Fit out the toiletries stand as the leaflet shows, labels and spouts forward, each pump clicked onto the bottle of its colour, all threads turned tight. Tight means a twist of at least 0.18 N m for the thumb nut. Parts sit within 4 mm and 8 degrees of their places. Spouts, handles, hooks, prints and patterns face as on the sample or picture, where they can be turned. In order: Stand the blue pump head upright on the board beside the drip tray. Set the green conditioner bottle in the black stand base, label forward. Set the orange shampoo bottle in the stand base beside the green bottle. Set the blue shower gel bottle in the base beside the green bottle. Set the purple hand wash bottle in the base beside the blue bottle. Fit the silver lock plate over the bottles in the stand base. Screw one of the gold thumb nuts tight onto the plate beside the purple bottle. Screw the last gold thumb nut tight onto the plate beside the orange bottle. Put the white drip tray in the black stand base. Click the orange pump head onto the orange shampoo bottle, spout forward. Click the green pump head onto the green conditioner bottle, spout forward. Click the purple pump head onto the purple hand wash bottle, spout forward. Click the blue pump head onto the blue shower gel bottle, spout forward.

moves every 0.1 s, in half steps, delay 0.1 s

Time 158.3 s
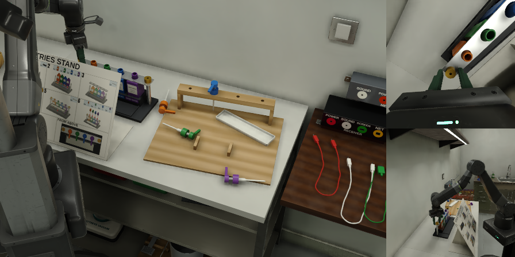C543 R398781651500600500557500418037e382664580

R499498498500384500500
R498498497500384500500
R498498497500382500500
R499498498500382500500
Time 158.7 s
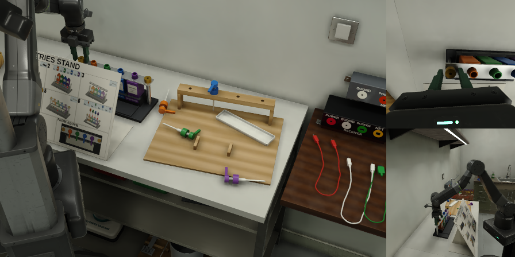C543 R397781651500600500600500491037e382664580

R499498498500382500500
R501498497500384500500
R501498497500384500500
R499498498500382500500
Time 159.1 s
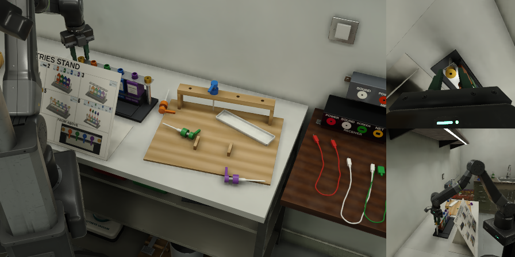C543 R398781651500600500570500571037e382664580

R499498498500382500500
R499498498500384500500
R501498497500384500500
R501498497500382500500
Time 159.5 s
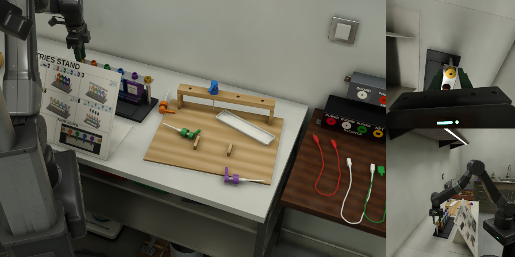C543 R398781651500600500490500600037e382664580

R499500498500382500500
R499500498500384500500
R499498498500386500484
R501498497500404500500
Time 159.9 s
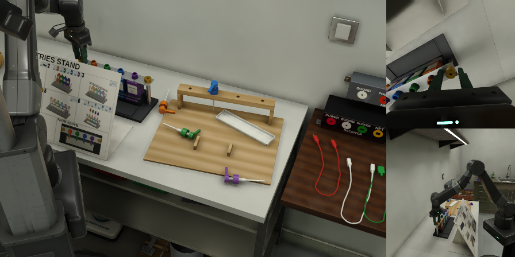C543 R398781651500600500418501557037e382664580

R501498497500430500500
R499498498500462500500
R499498498500486500500
hold
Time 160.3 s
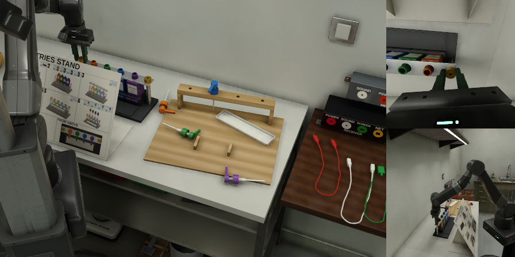C543 R398781651500600500403501526024e382664580

hold
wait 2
R501498497500526500500
R501498497500554500500
R501498497500580500500
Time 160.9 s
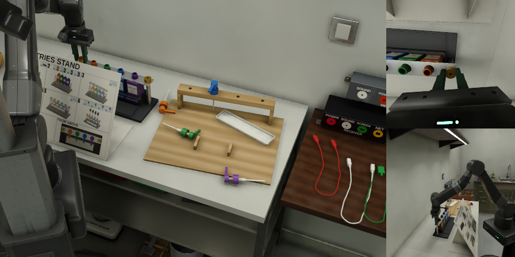C543 R398781651500600499408501539024e382664580

R501498497502592499500
R501498497502576499500
R501498497500552500500
R501498497500540500500
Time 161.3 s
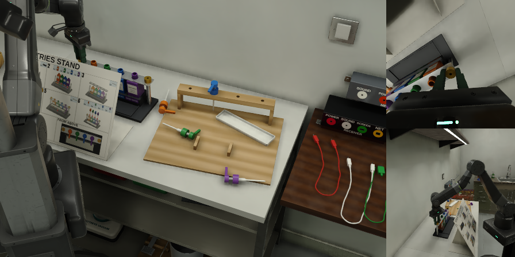C543 R397781651500600500443500582024e382664580

R501498497500536500500
R501498497500534500500
R501498497500536500500
R501498497500536500500
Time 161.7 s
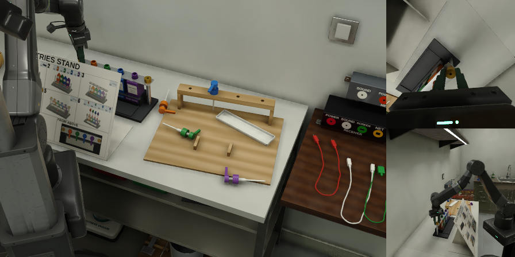C543 R397781651500600500468500595024e382664580

R501498497500536500500
R501498497500536500500
R501498497500536500500
R501498497500536500500
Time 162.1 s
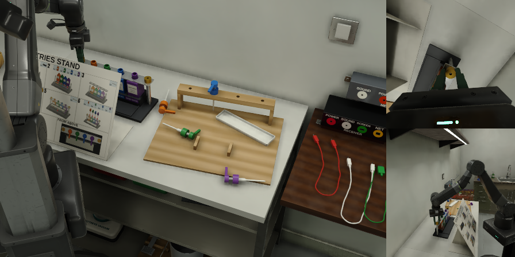C543 R397781651500600500495500600024e382664580

R501498497502540499500
R501498497502566499500
R501498497500588500500
R501498497500576500500
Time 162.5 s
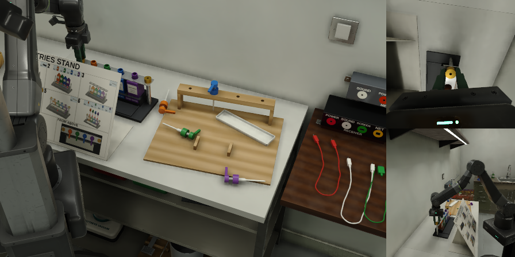C543 R397781651500600500536500593024e382664580

R501498497500550500500
R501498497500538500500
R499498496500536500500
R499498496500536500500
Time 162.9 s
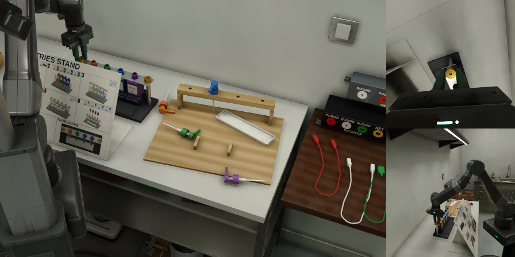C543 R397781651500600500569500572024e382664580

R499498496500536500500
R499498496500536500500
R499498498500500500500
hold
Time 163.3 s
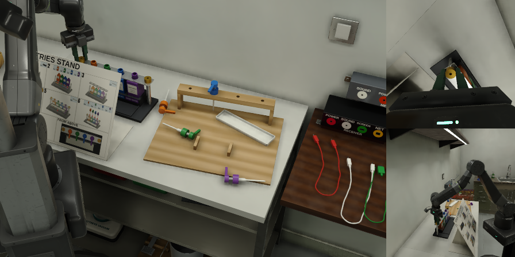C543 R398781651500600500585500553024e382664580

hold
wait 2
R501498497500500500490
R501498497500502500500
R499498498500506500500
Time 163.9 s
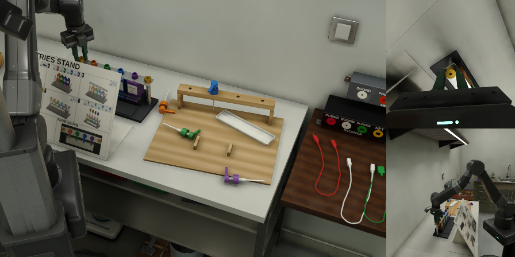C543 R398781651500600500581500559024e382664580

R499498498500510500500
R499498498500510500500
R499498498500506500500
hold
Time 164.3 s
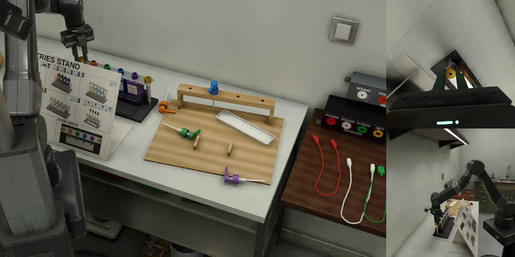C543 R398781651500600500584500554024e382664580

hold
R499498498500524500507
R499498498500550500500
R499498498500574500500
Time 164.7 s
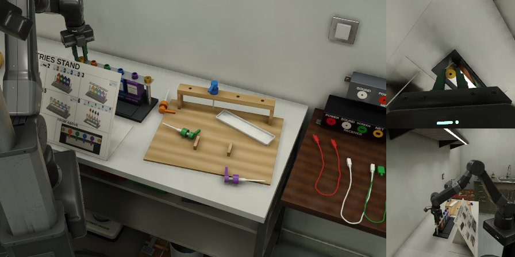C543 R398781651500600500593500538024e382664581

R499498498500590500500
R499498498500598500500
R499498498500602500500
R499498498500602500500
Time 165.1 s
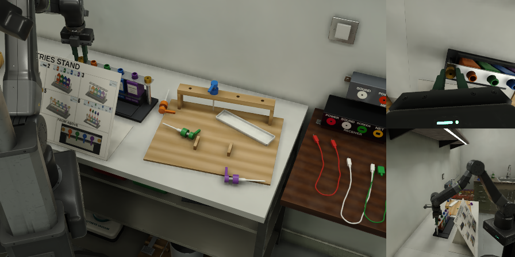C543 R398781651500600500595500468024e382664581

R499498498500600500500
R499498498500600500500
R499498498500602500500
R499498498500602500500
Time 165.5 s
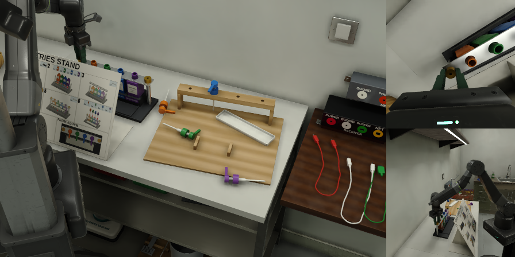C543 R398781651500600500547500411024e382664580

R499498498499600498500
R499498498499600498500
R499498498500602500500
R499498498500602500500
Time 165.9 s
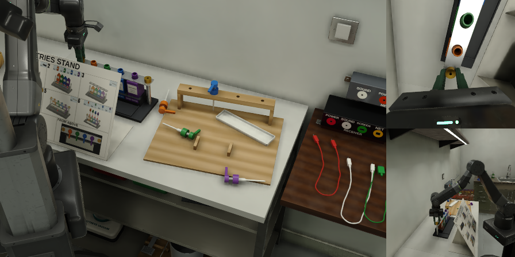C543 R398781651500600500473500404024e382664580

R499498498500600500500
R499498498500600500500
R499498498500598500500
R499498498499584498500
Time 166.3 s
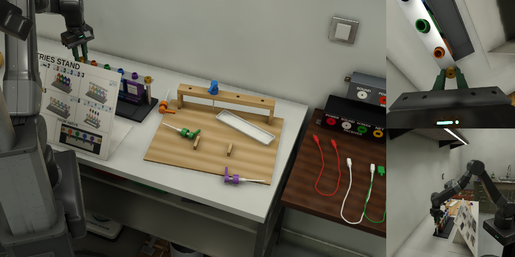C543 R398781651500600500415500448024e382664580

R499498498499562498500
R499498498500534500500
hold
hold
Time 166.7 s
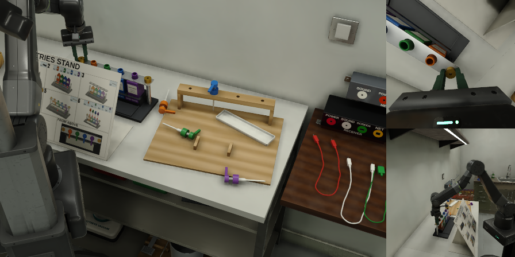C543 R398781651500600500403500475024e382664581

R499498498500500500513
hold
hold
hold
R499498498500496500500
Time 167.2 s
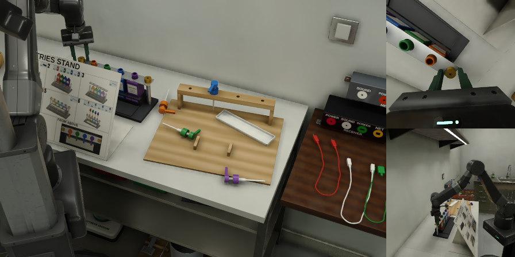C543 R397781651500600500403500475037e382664581

R501498497500472500500
R499498496500444500500
R499498496500416500500
R499498498500394500500
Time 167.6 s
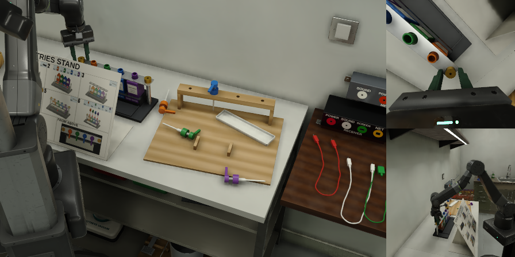C543 R397781651500600499415500448037e382664580

R499500498500386500500
R499500498501384502500
R501498497501382502500
R501498497500382500500
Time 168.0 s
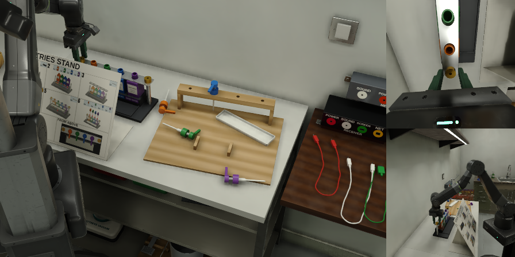C543 R397781651500600500483500401037e382664580

R499498498500384500500
R499498498500384500500
R501498497500382500500
R499498498500382500500
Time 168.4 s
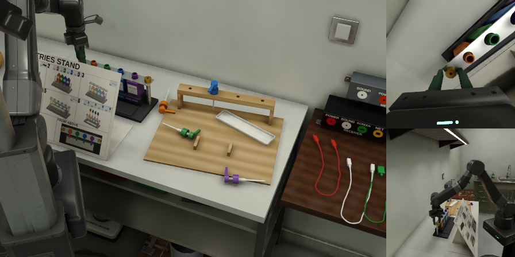C543 R398781651500600500565500424037e382664580

R499500498500382500500
R499500498500382500500
R501498497500384500500
R501498497500384500500
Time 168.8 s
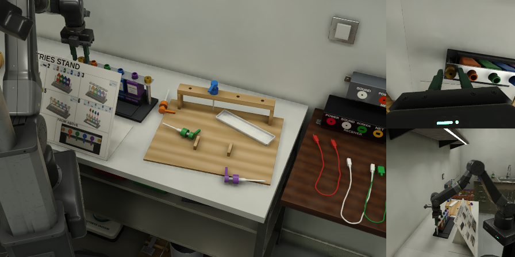C543 R397781651500600500600500502037e382664581

R499498498500382500500
R499498498500382500500
R499498498500384500500
R501498497500384500500
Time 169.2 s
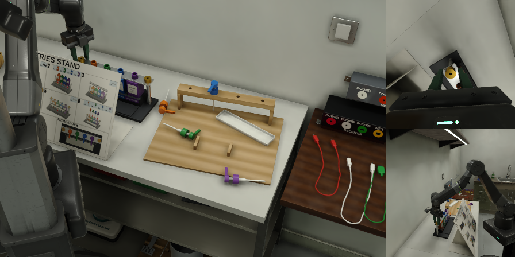C543 R398781651500600499562500578037e382664581

R499498498500382500500
R498498497500382500500
R498498497501382502500
R501498497501384502500
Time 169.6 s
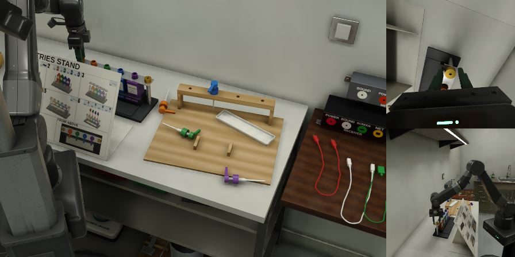C543 R397781651500600499479501598037e382664580

R501498497500384500500
R499498498500386500484
R499498498500404500500
R501498497500428500500
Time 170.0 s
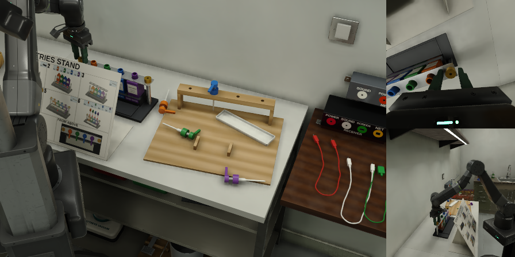C543 R397781651500600499413500549037e382664581

R499500498500460500500
R499498498
hold
hold
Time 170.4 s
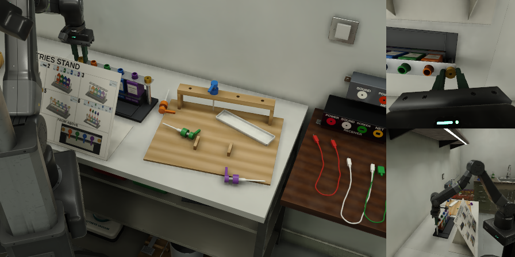C543 R398781651500600499403500526025e382664581

R499498498501500502495
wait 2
R499498498500526500500
R499498498500554500500
R499498498502580499500
R499498498502598499500
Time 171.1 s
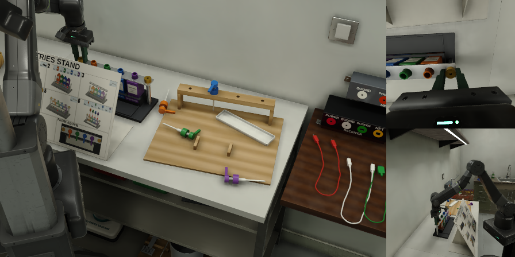C543 R398781651500600499414500551025e382664581

R499498498500606500500
R499498498500608500500
R499498498500610500500
R499498498500610500500
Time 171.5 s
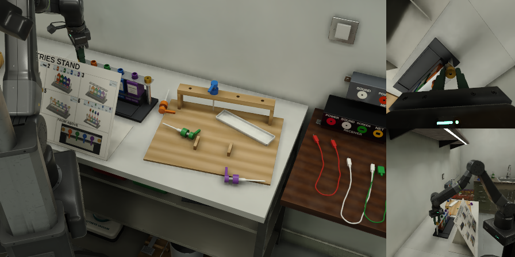C543 R397781651500600500476500597025e382664580

R499498498500608500500
R499498498500608500500
R499498498499610498500
R499500498499610498500
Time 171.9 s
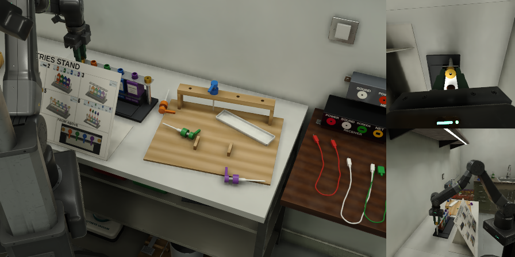C543 R397781651500600500555500584025e382664581

R499498498500608500500
R499498498500608500500
R499498498500610500500
R499498498500610500500
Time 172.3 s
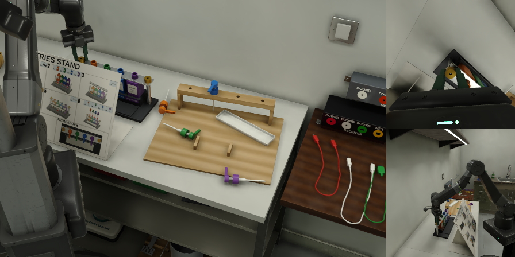C543 R398781651500600500598500518025e382664581

R499500498500608500500
R499500498500608500500
R499498498500610500500
R499498498499610498500
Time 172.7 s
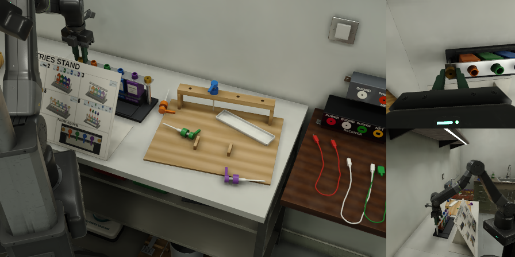C543 R398781651499600500580500440025e382664581

R499498498499608498500
R498500497502610499500
R498500497502610499500
R498500497500606500500
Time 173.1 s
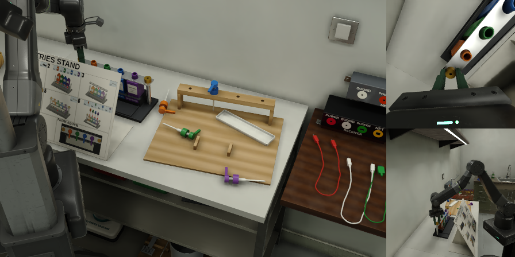C543 R398781651500600500512500401025e382664581

R499498498500464500500
hold
hold
hold
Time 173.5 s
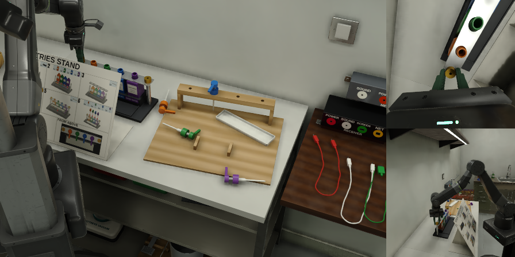C543 R397781651500600500518500402024e382664580

hold
R501498497500504500490
R501498497500506500490
R501498497500510500490
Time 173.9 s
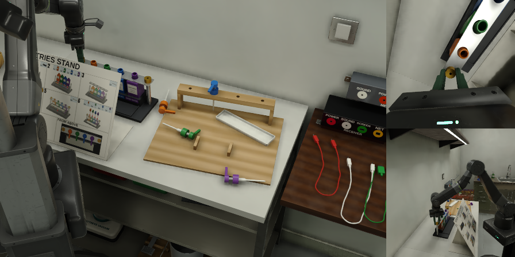C543 R397781651500600500517500401024e382664580

R501498497500512500500
R501498497500512500500
hold
hold
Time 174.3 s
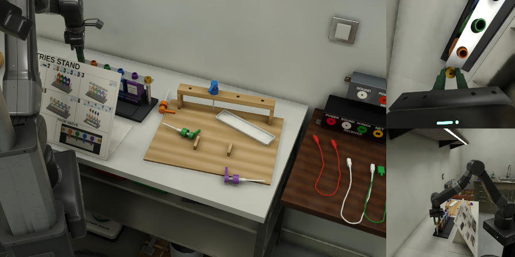C543 R397781651500600500513500401023e382664580

hold
hold
R501498497500506500515
hold
hold
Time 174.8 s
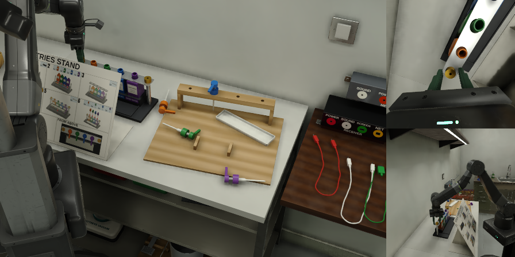C543 R398781651500600500511500401038e382664580

hold
R499492498500500500500
R499482498
R499466498
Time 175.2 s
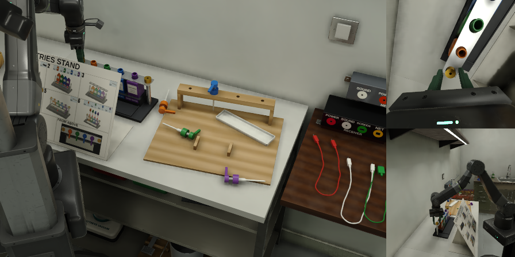C543 R398779651500600500511500401038e382663580

R499448498
R510442490500494500484
R532448476500484500500
R559466459501472502500
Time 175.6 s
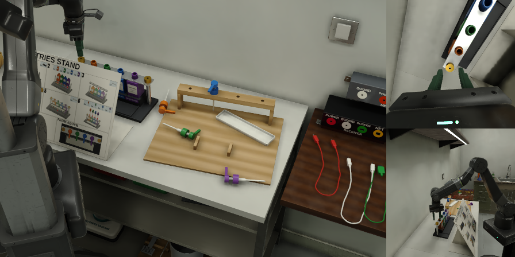C543 R401768649500600500516500401037e384658574

R587488443501460502500
R605504433501454502500
R608508431503450501500
R608510431503450501500
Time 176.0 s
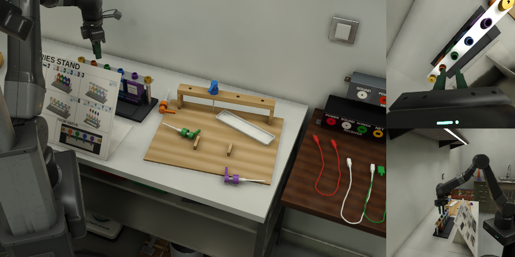C543 R422768636498600501547502412022e394654566

R607508429503450501500
R607508429503450501500
R606508428503450501500
R607508429504448499500
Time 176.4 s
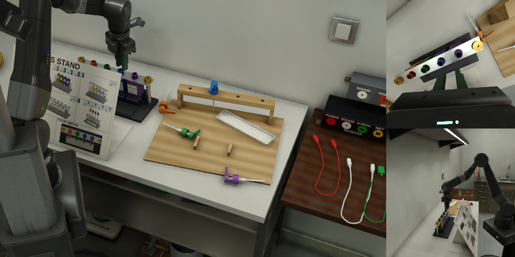C543 R445770621496600503576505435022e405653561

R607508429504448499500
R606508432504448499500
R607508434504446499500
R610508437503444498500
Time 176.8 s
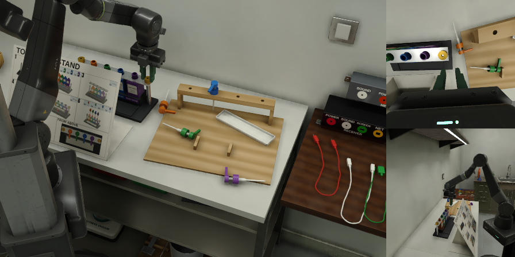C543 R469772607494600505595507470022e418655557

R612510440503444498500
R611512443504448499500
R614512447506452498500
R615512448505454497500
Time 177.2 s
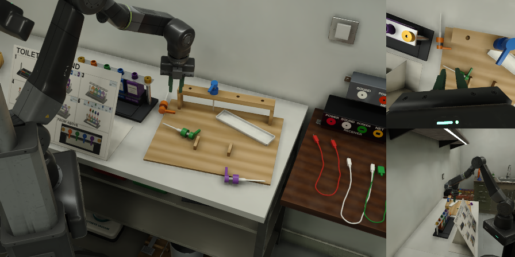C543 R494775594492599506599507509022e434661554

R617512451505454497500
R618512456506452498500
R619512458506452498500
R618514460505450497500
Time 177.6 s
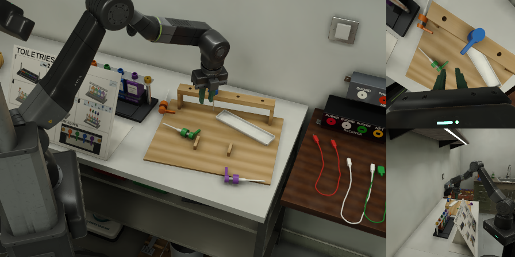C543 R520778585491599508590505543022e451672552

R617516461507448495500
R607524465508452497500
R586538470506460498500
R559552479503472498500
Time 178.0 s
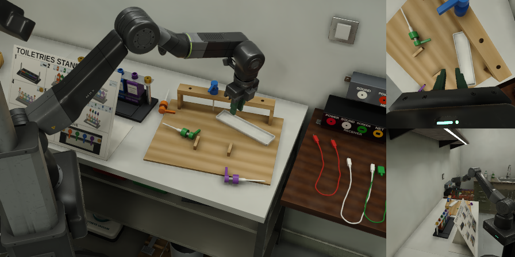C543 R544784577489599509570502572022e467690549

R534558489
R515552494
R504538499
R500522500502500499500
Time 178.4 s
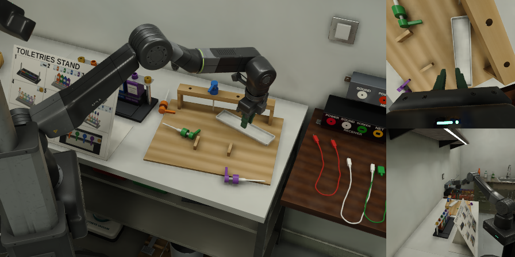C543 R549795575489599509566501575022e472699550

R497510499
R497502499
hold
hold
hold
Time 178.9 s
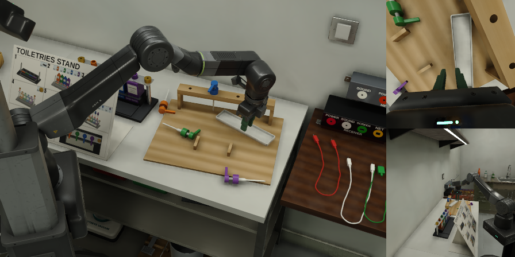C543 R549796575489599509566500576022e472700550

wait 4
R498500501
hold
hold
hold
R500506507499498498500
R501516516
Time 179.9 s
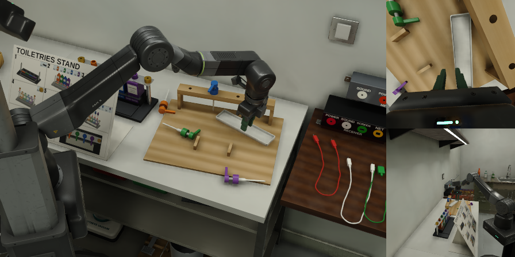C543 R549797576489599509565500576022e473700550

R501532519500498500500
R500542517500498500500
R498540511
R495530506500498500496
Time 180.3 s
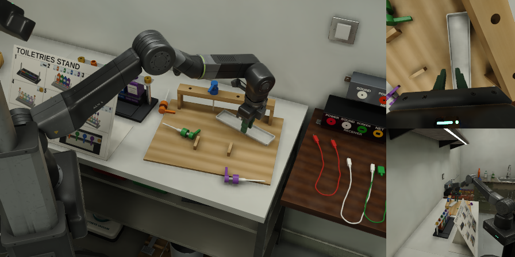C543 R550804580489599508564500577022e474707553

R496516501
R497508499
hold
R497500499500500500496
